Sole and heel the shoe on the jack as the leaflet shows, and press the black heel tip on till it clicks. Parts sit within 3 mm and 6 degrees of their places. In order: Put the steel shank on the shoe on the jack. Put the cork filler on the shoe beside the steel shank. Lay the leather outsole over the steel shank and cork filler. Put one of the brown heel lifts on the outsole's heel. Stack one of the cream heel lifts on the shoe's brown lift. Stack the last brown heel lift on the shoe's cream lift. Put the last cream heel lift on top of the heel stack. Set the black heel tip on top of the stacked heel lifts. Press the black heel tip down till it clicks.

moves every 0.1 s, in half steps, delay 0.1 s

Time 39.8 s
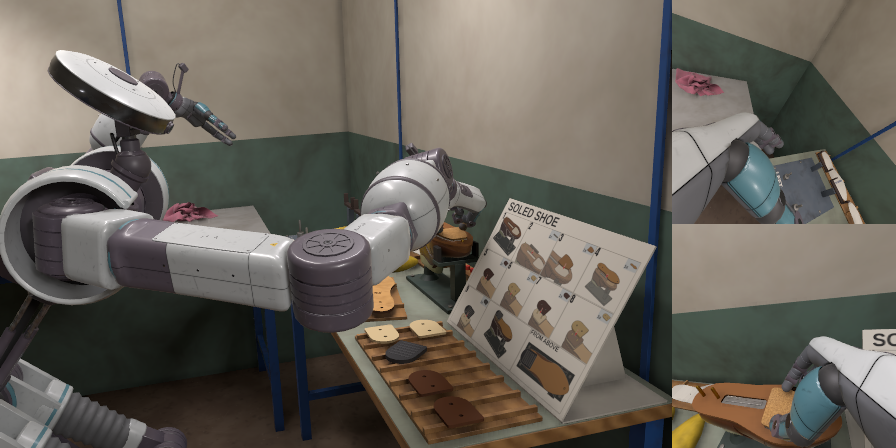C513 R564583593486577563598500522024t522528653i522588655m509555579e498565450 L412532725581558487507469405119t521514652i530370654m506370654e293577692

R502504494
R502500494
hold
hold
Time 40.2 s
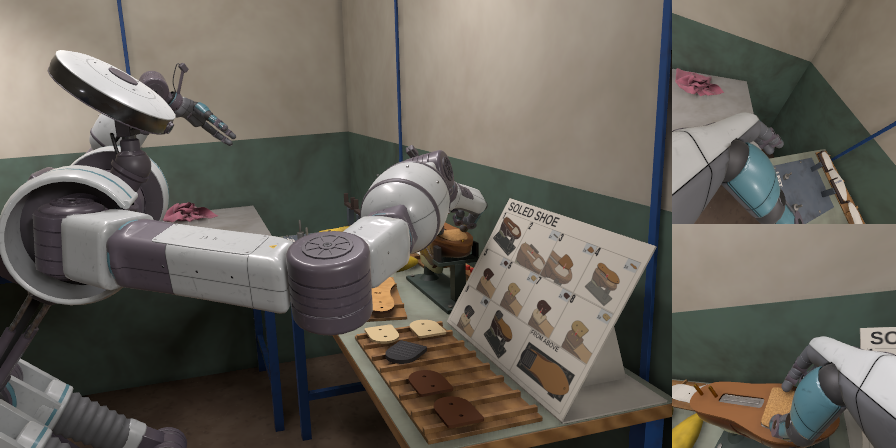C513 R564584592486576563598500522024t522528653i523588655m509555579e497565449 L412532725581558487507469405119t521514652i530370654m506370654e293577692

hold
Rt500507499i500494499m500500501
Rt500496500i500504500m500499506
Rt500485500i499515500m500501509
Rt500481500i499519500m500499512
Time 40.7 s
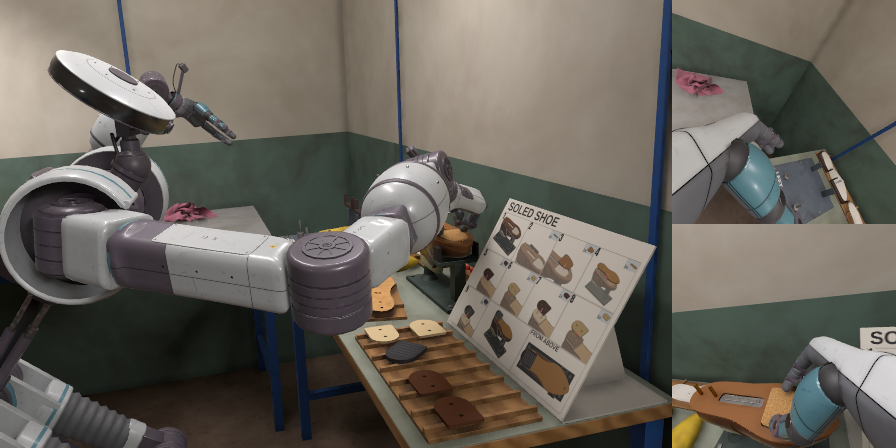C513 R564584592486576563598500522025t522527653i522590655m509555582e497565449 L412532725581558487507469405119t521514652i530370654m506370654e293577692

hold
hold
hold
hold
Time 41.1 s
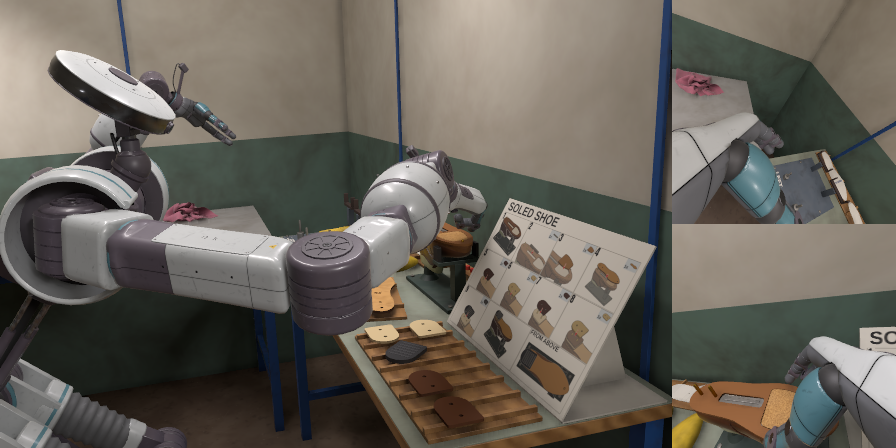C513 R564584592486577563598500522051t522509653i521607655m509554592e497565449 L412532725581558487507469405119t521514652i530370654m506370654e293577692

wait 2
R492486498496494500500t499498500i500502500
R482470498494486500500
R478462498490476496500t500498500
R476468500488468494500
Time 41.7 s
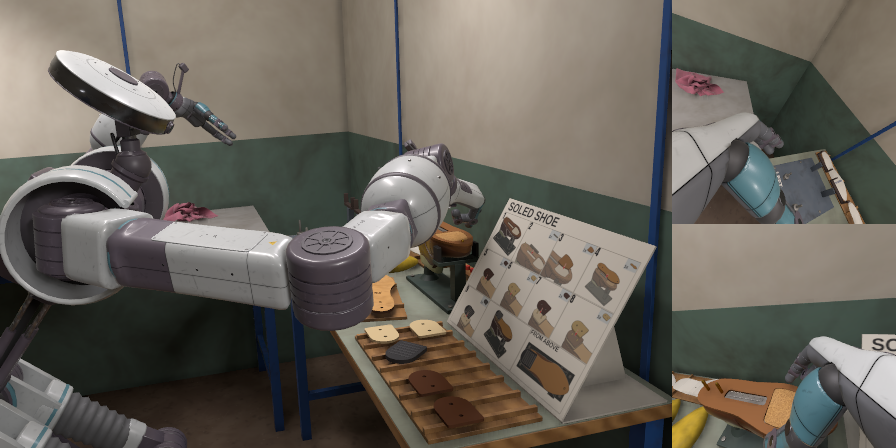C513 R562580592482578560596501528054t521507653i521609655m509554592e497564449 L412532725581558487507469405119t521514652i530370654m506370654e293577692

R476474502486464494500
R474480504486464494500e508480518
R472486504488464494500e508482518
R470492506488462492500
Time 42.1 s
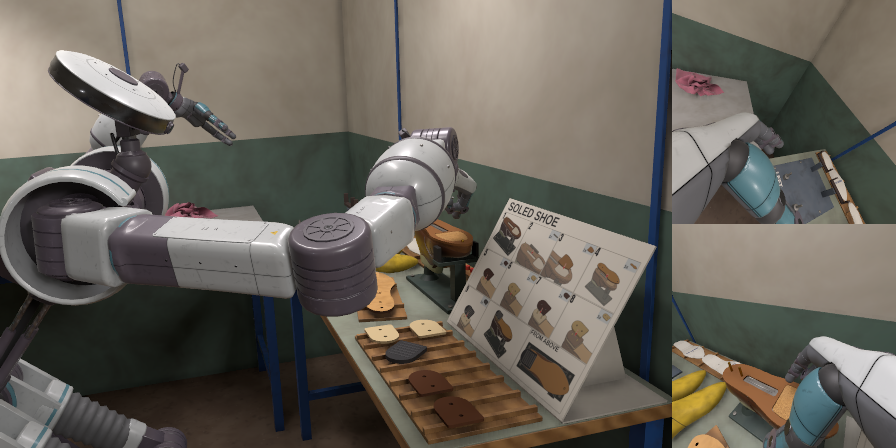C513 R555575592472585544585500553055t521507653i521609655m509554592e499559453 L412532725581558487507469405119t521514652i530370654m506370654e293578692

R472498508488462492500
R474500508488464490500
R474504508490464490500
R474506508490464490500
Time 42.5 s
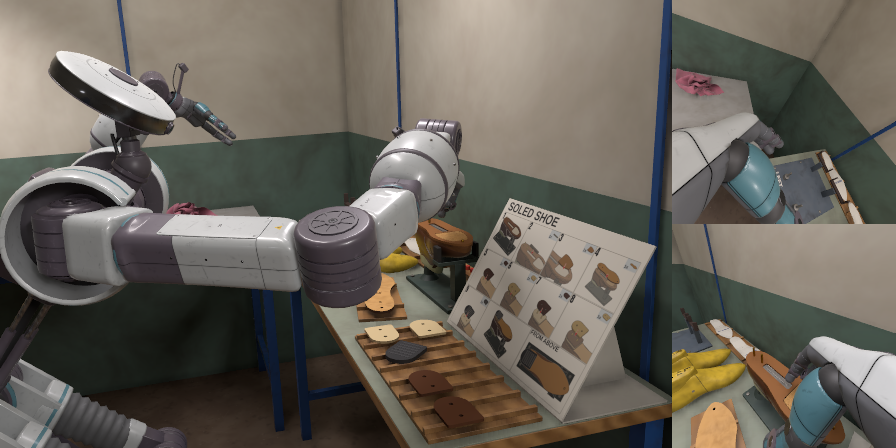C513 R549576593469590529568499573055t521507653i521609655m509554592e501558457 L412532725581558487507469405119t521514652i530370654m506370654e293578692

R474508508490464490500
R476510508492464488500e508498526
R478512510494462488500e508500528
R478514510494462486500e508500528
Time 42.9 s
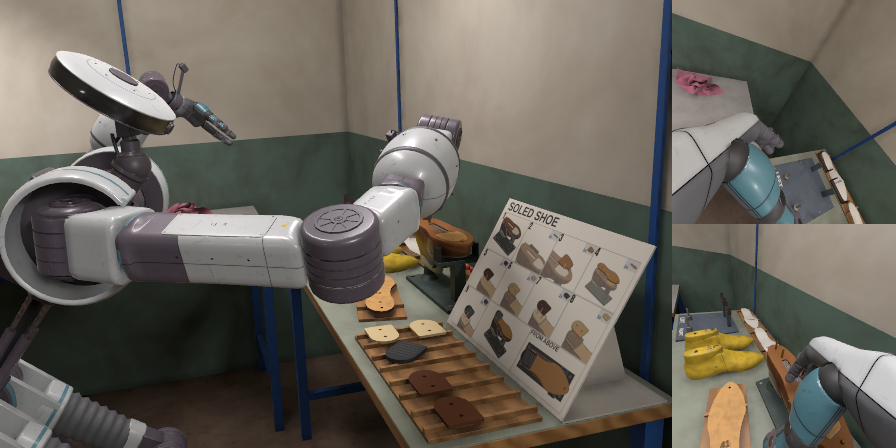C513 R545577594471594518550499587055t521507653i521609655m509554592e502559461 L412532725581558487507469405119t521514652i530370654m506370654e293578692

R478514508494464486500
R478514508494464486500
R480514508496464486500
R480516508496464486500
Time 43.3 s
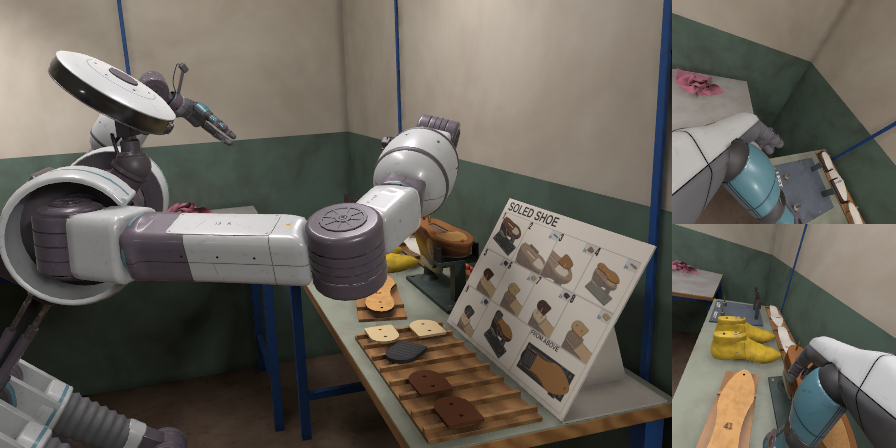C513 R541580595478597507525499597055t521507653i521609655m509554592e504559466 L412532725581558487507469405119t521514652i530370654m506370654e293578692

R480516506498464486500
R480514506498464486500
R482516506500464486500e504502518
R482516508500464486500
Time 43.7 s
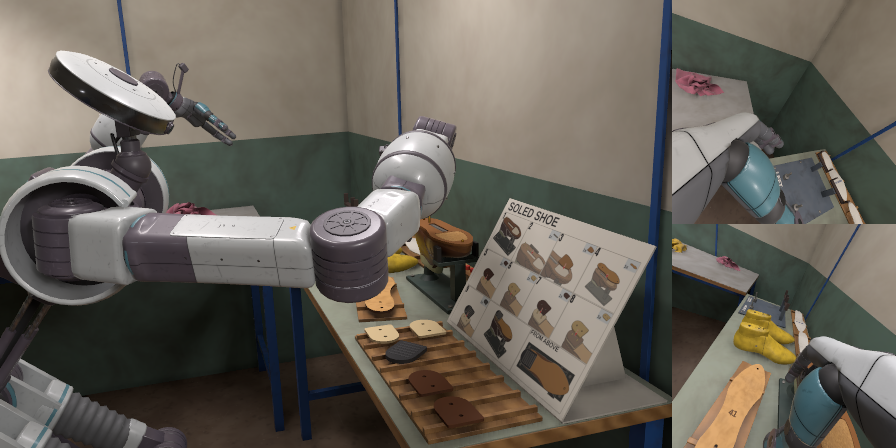C513 R537584596487599501500499600055t521507653i521609655m509554592e505562470 L412532725581558487507469405119t521514652i530370654m506370654e293578692

R482516506502464486500
R480516506502462486500
R482518504504464486500
R482520504504464486500
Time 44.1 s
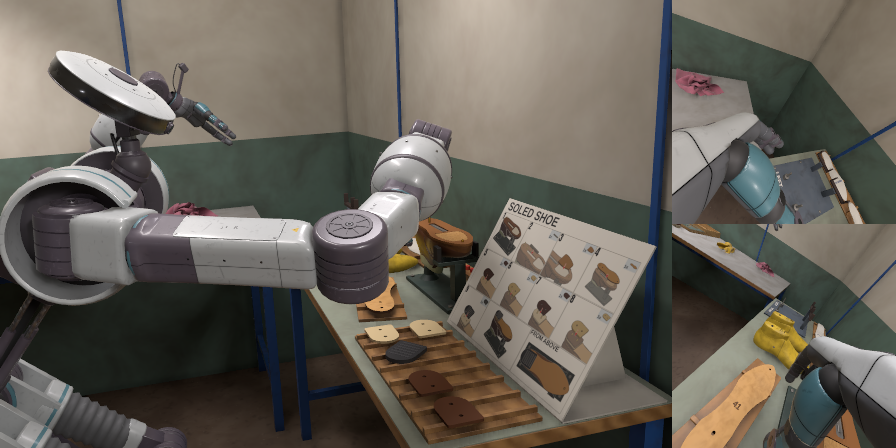C513 R534587598498600500474499596055t521507653i521609655m509554592e505564473 L412532725581558487507469405119t521514652i530370654m506370654e293578692

R482520502506464486500
R482518504506464488500
R484520504506464488500e500514508
R484520504508462488500e500514508
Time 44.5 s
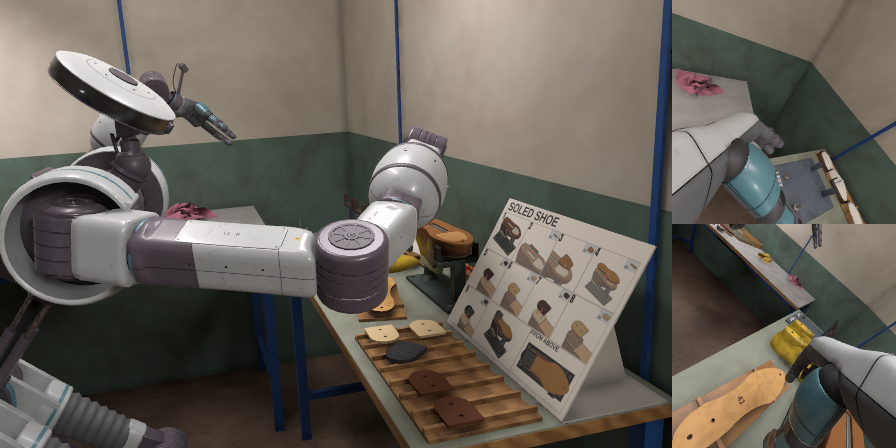C513 R531591598507600505450499587055t521507653i521609655m509554592e505568475 L412532725581558487507469405119t521514652i530370654m506370654e293578692

R484520502508464488500e498520504
R484522502510464490500e498522506
R486522502510464490500
R486522502510464492500
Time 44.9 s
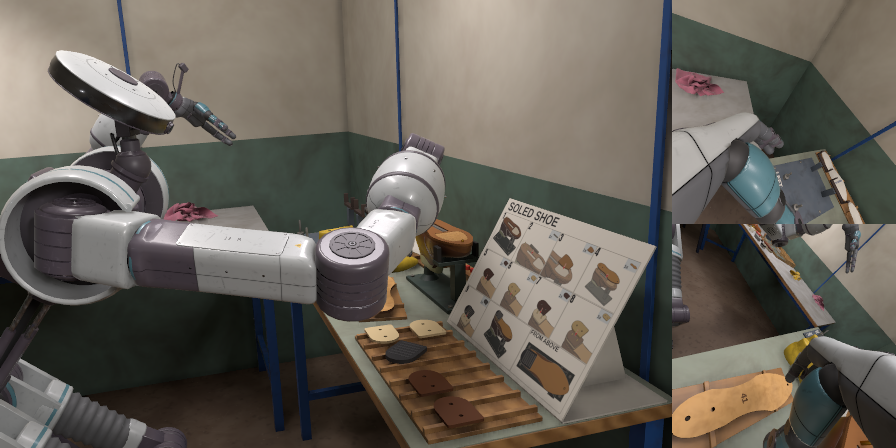C513 R528595599514598514429499571055t521507653i521609655m509554592e505572476 L412532725581558487506469405119t521514652i530370654m506370654e293577692

R486524504510464492500
R486526504512464492500
R486524504512464492500
R486526502512464494500
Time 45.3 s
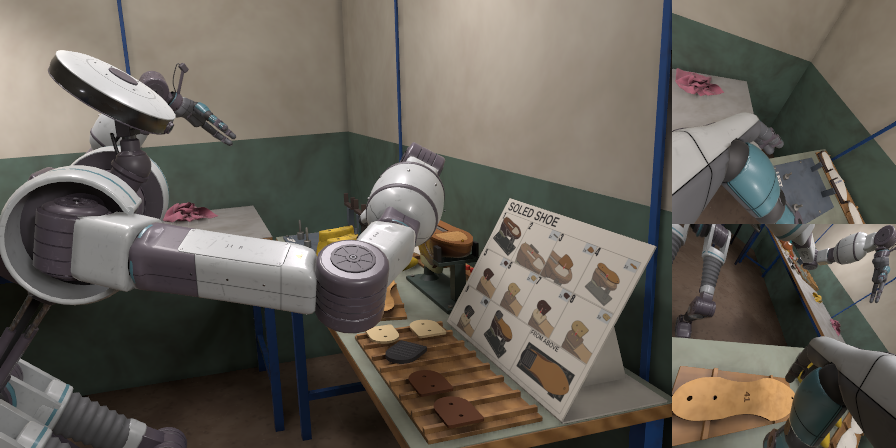C513 R525601601515595527412500548055t521507653i521609655m509554592e504579478 L412532725581558487507469405119t521514652i530370654m506370654e293577692

R488526502514464494500e498522510
R488530502514464496500e496524508
R488530502514464496500e496524512
R488532504514462498500
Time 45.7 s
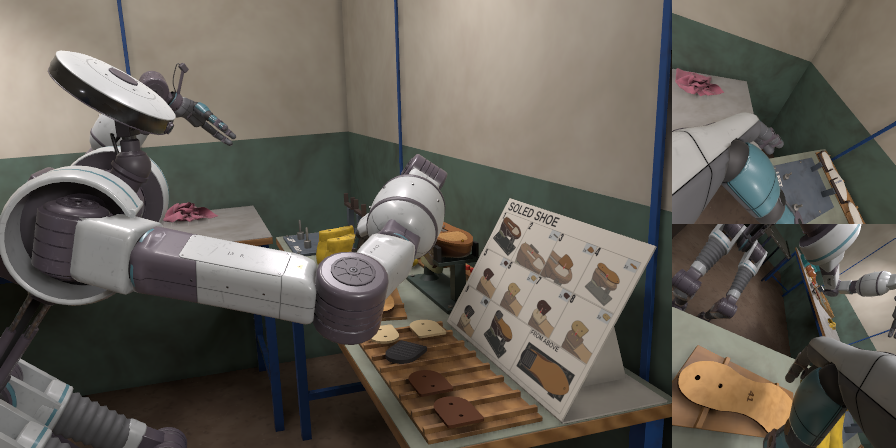C513 R522605602510592539404500526055t521507653i521609655m509554592e503583479 L412532725581558487507469405119t521514652i530370654m506370654e293578692

R490536504514462498500
R490538504514466498500
R492540504510474500500
R494536502506484500500
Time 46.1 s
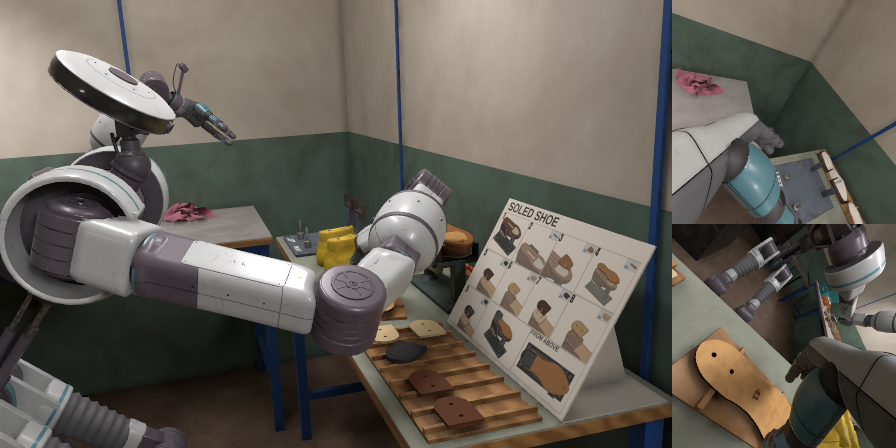C513 R520614603500587550400500500055t521507653i521609655m509554592e502591483 L412532725581558487507469405119t521514652i530370654m506370654e293577692

R496522502
hold
hold
hold
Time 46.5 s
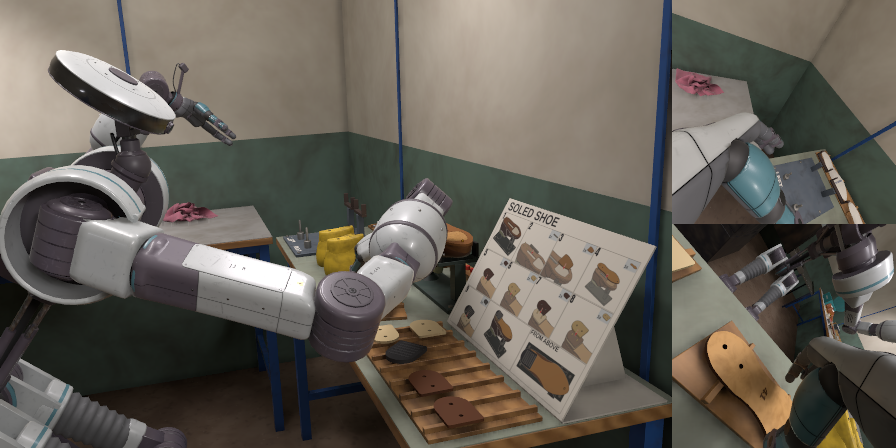C513 R519616603498586551400500497055t521507653i521609655m509554592e501593484 L412532725581558487507469405119t521514652i530370654m506370654e293577692

R500502500
R500506500
R500510498498498500500
R500512498e502496498
R500512500500500498500
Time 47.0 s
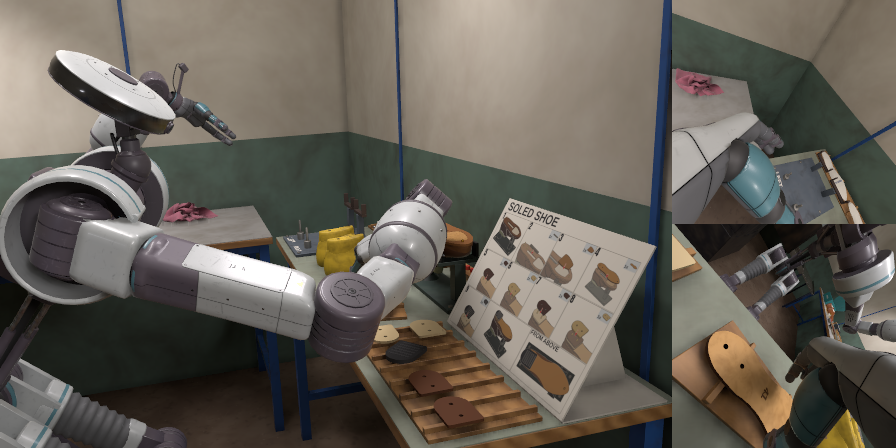C513 R519617603498586550400500496055t521507653i521609655m509554592e501593484 L412532725581558487507469405119t521514652i530370654m506370654e293577692

R500512500500500498500
R500510498
R500512498
R500512500
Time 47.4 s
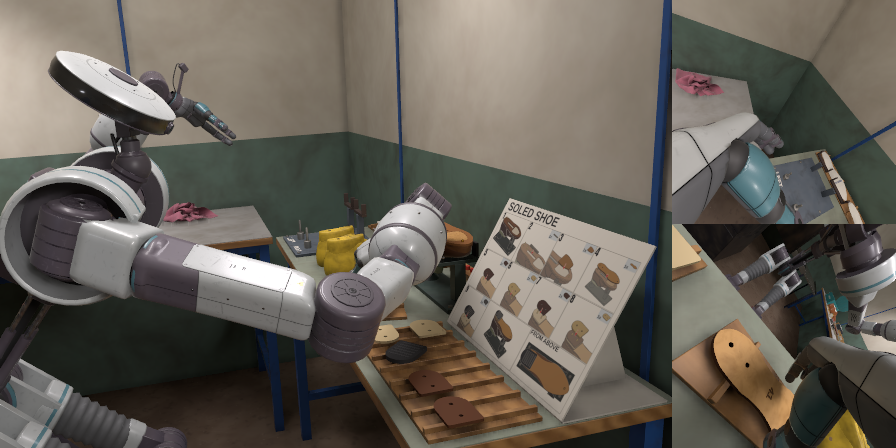C513 R519620603499587550400501496055t521507653i521609655m509554592e501593484 L412532725581558487507469405119t521514652i530370654m506370654e293578692

R500512500
R500512500
hold
hold
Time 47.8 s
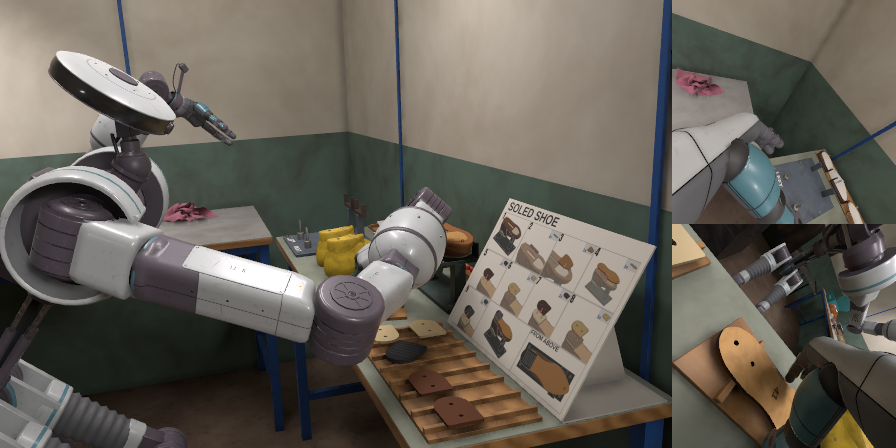C513 R519622603499587550400501496055t521507653i521609655m509554592e501594484 L412532725581558487507469405119t521514652i530370654m506370654e293578692

hold
Rt500502500i500499500
Rt500506500i500496500
hold
Rt500505500i500496500
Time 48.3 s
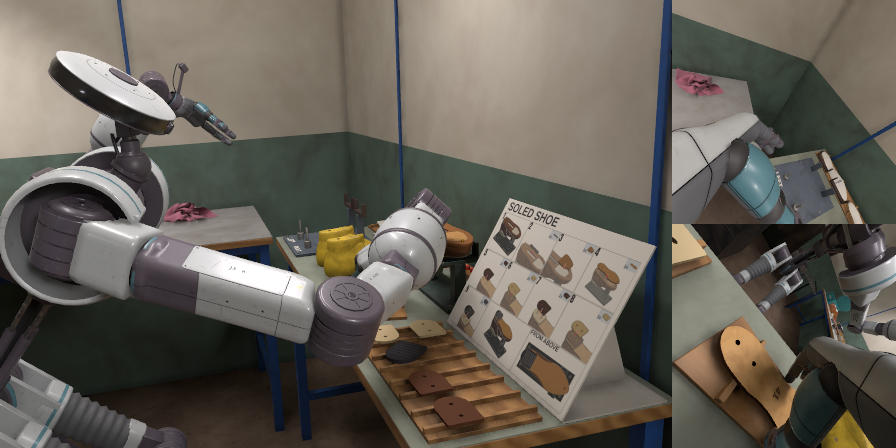C513 R519623603499587550400501496049t522511653i521606655m509554592e501594484 L412532725581558487507469405119t521514652i530370654m506370654e293578692

Rt500504500i500496500
Rt500504500i500496500
Rt500504500i500496500
Rt500499500i500495500
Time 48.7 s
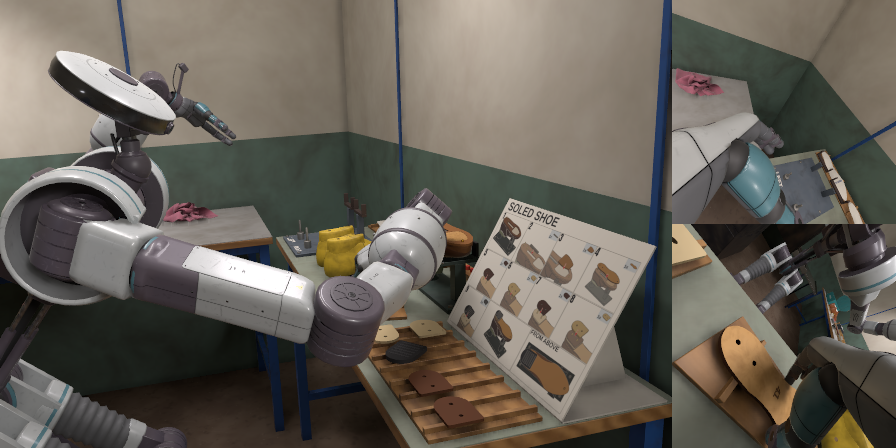C513 R519623603499587550400501496044t522514653i521602655m509554592e501594484 L412532725581558487507469405119t521514652i530370654m506370654e293578692

Rt500503500i501497500
Rt500512499i501488499m500500497
Rt501523498i502481498m500499496
Rt501524497i502478497
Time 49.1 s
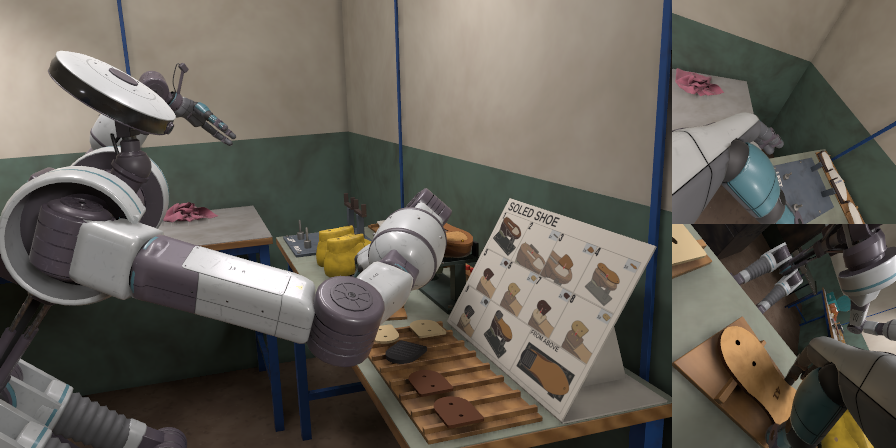C513 R519623603499587550400501496041t521516653i521600655m509554590e501594484 L412532725581558487507469405119t521514652i530370654m506370654e293578692

Rt502526496i503476496m500500496
Ri503475496m500500496
Rm500500496
Rt501525496i503475496m500500496
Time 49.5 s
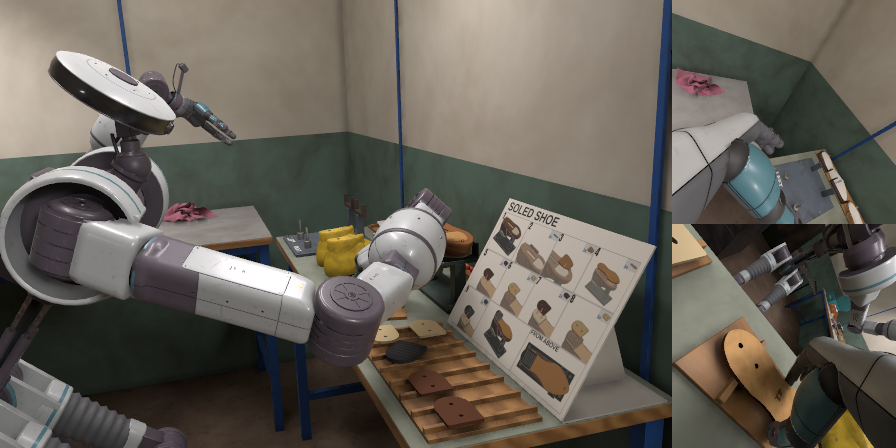C513 R519623603499587550400501496037t522518653i522598654m509553586e501594484 L412532725581558487507469405119t521514652i530370654m506370654e293578692

hold
R500496500500502500500m500500496
R496478500500506500500
R492456498500514500500
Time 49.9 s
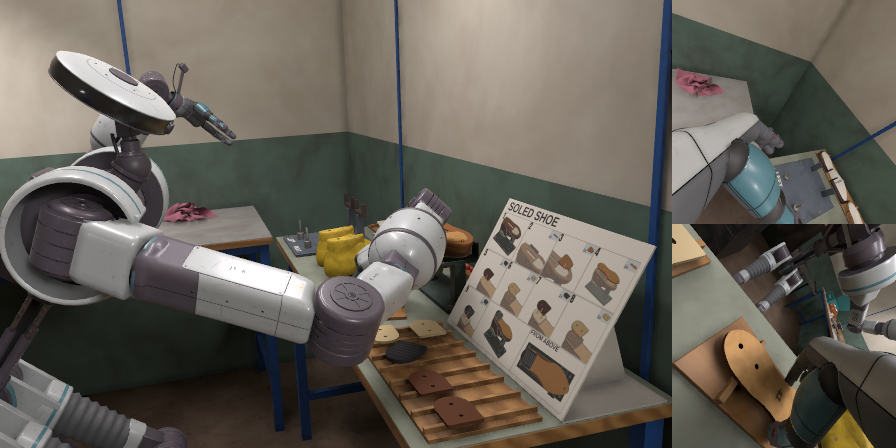C513 R519622603499587550400501497037t521518653i522598654m509554581e501594484 L412532725581558487507469405119t521514652i530370654m506370654e293578692

R488438496500524500500t502525496i503476496m500502498
R486432496500534500500e501476458
R486432498502538500500e499474454
R490434498502540500500e499474456
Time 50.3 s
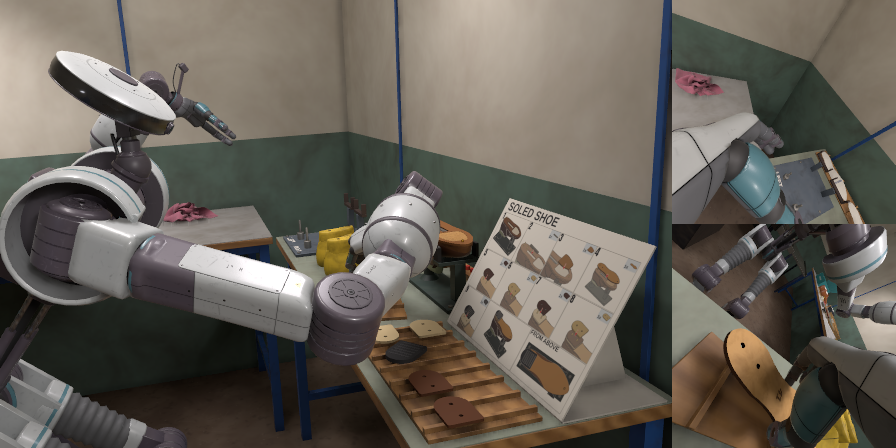C513 R517608602510587549402501519038t521518653i522598654m509555579e501589476 L412532725581558487506469405119t521514652i530370654m506370654e293578692

R492440498502540500500e497478460
R494444498502540500500e497476462
R494446500502538500500e499472468
R496448500502538500500e500472470
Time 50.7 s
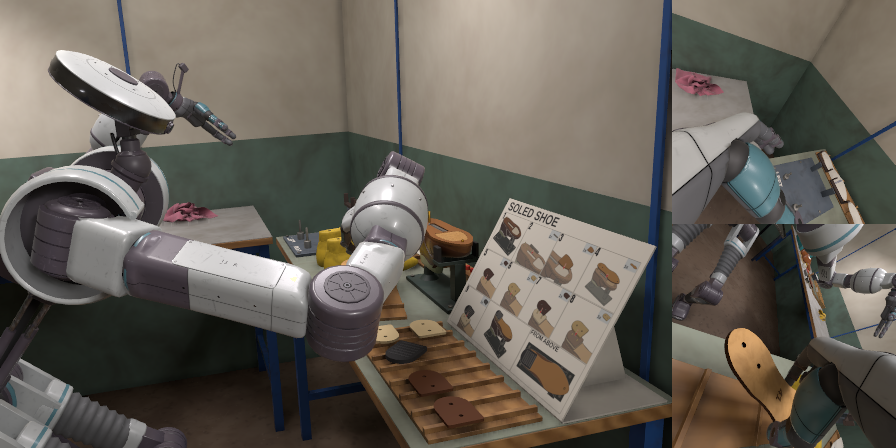C513 R516597602524587544411501546038t521518653i522598654m509555579e501584469 L412532725581558487506469405119t521514652i530370654m506370654e293577692

R496448500502540500500e500470472
R498448500502540500500e500468472
R498452502502540500500e502464480
R500452502502538500500e502464482
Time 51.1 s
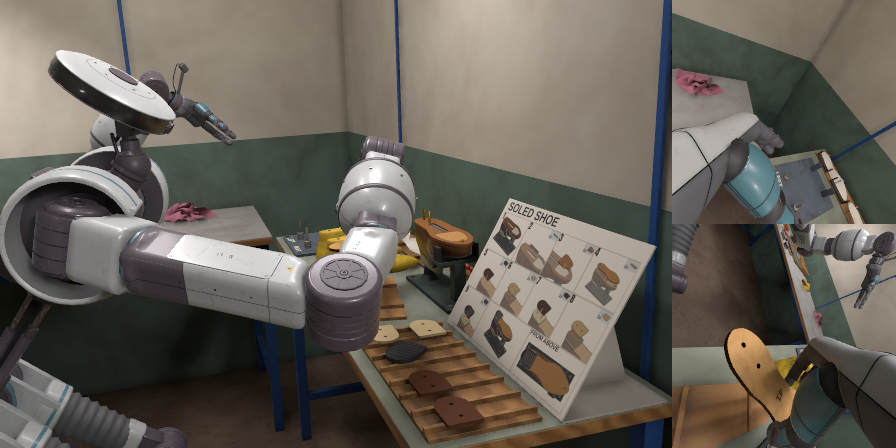C513 R516586602535586536428501569038t521518653i522598654m509555579e501577464 L412532725581558487506469405119t521514652i530370654m506370654e293578692

R502452502502538500500e504458490
R504452502502540500500
R506454502502540500500
R506456502500540500500
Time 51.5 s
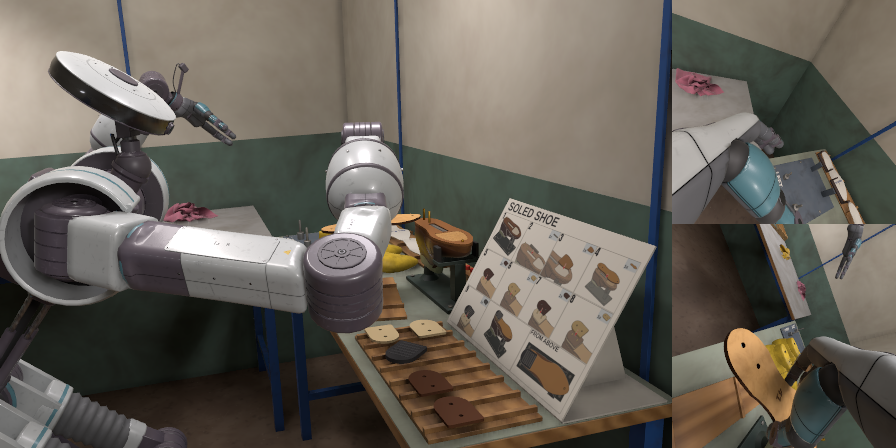C513 R517578602543586527447500585038t521518653i522598654m509555579e502570463 L412532725581558487507469405119t521514652i530370654m506370654e293578692

R508456504500540500500
R508456506500540498500
R512456506502540498500
R514458504502540500500
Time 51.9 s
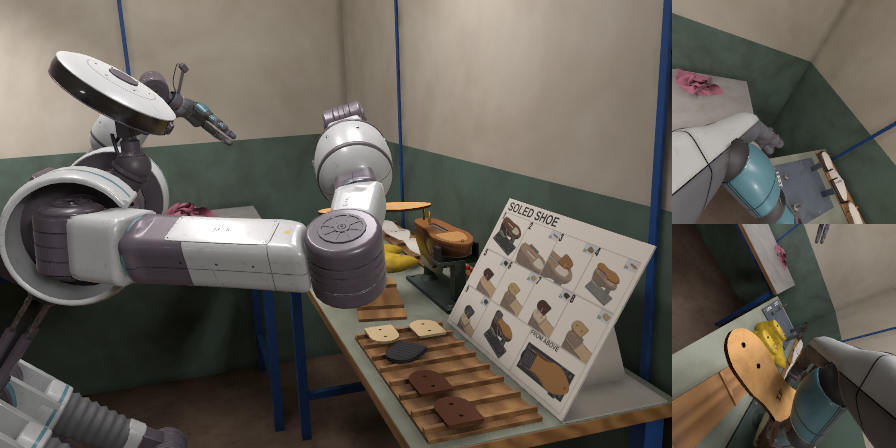C513 R519569602549586514472500596038t521518653i522598654m509555579e503562465 L412532725581558487507469405119t521514652i530370654m506370654e293578692

R518458504500538500500
R520460504500538500500e504448526
R522460506500540498500
R524462506500540498500
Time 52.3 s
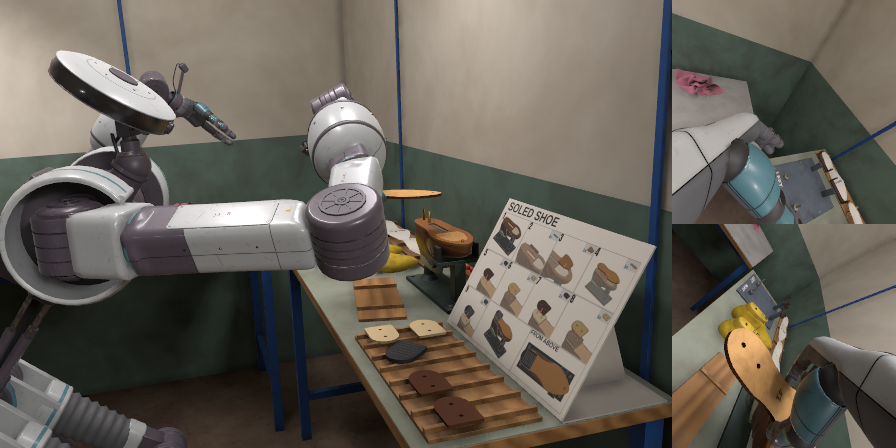C513 R523561602550587500500499600038t522518653i522598654m509555579e504553469 L412532725581558487507469405119t521514652i530370654m506370654e293577692

R528468508500540498500
R534470507500540498500
R538474507500540498500
R540478507500540500500
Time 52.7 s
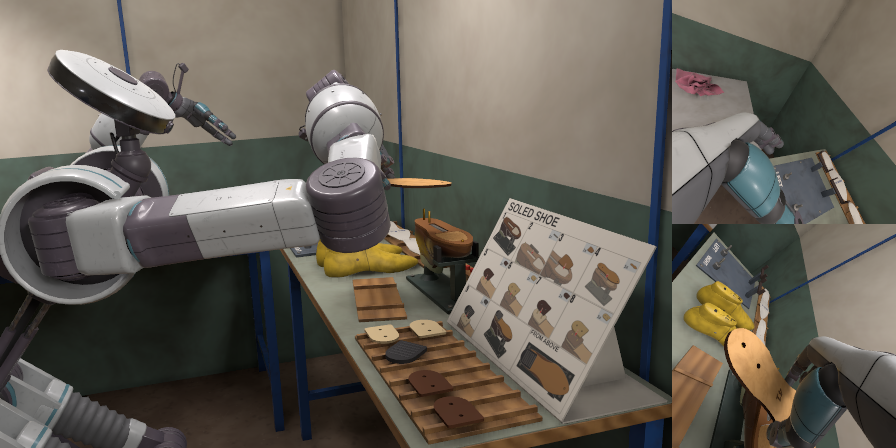C513 R529555603548586486528499596038t522518653i522598654m509555579e505544477 L412532725581558487507469405119t521514652i530370654m506370654e293577692

R542484509498538500500
R546492509498538498500e501470546
R548502509498540498500e501476548
R550508509500540498500t503525496e499482548
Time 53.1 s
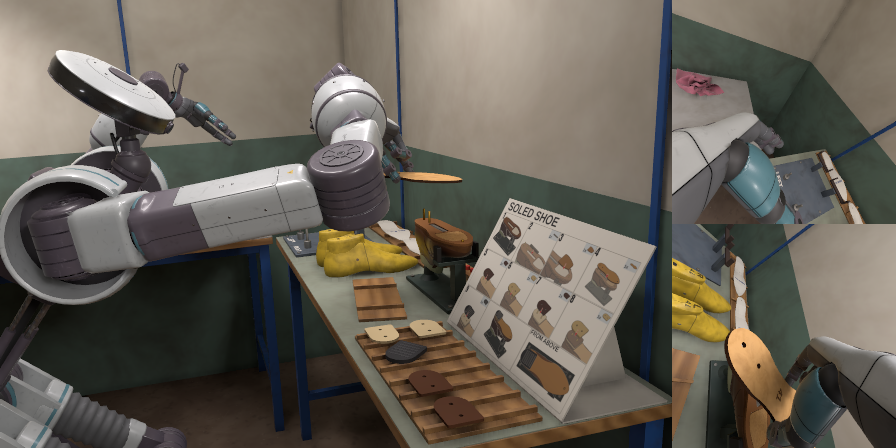C513 R538552604542586473554500584038t522518653i522598654m509555579e506538486 L412532725580558487507469405119t521514652i530370654m506370654e293577692

R550516511500540498500e501492552
R548518511500540498500e499488552
R544538509498538500500
R546534509498538498500
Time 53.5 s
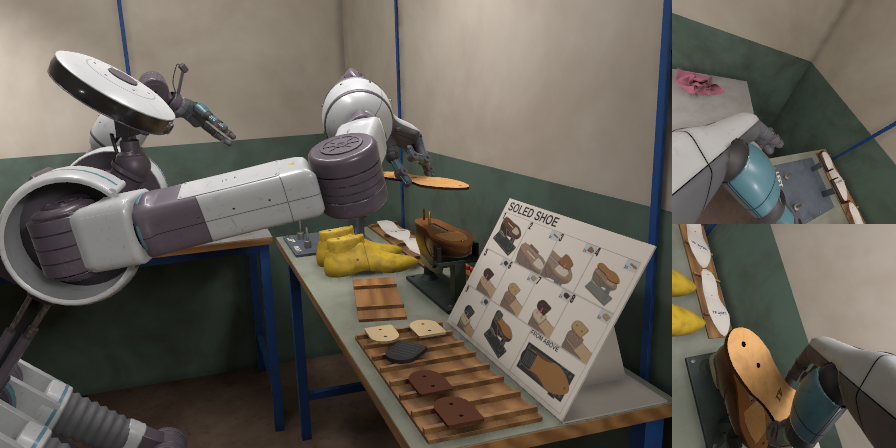C513 R548556606531587461578500563038t523518653i522598654m509555579e506535499 L412532725581558487507469405119t521514652i530370654m506370654e293577692

R544546509498538498500
R540550509498540498500
R538556509498538500500
R536560509498536500500
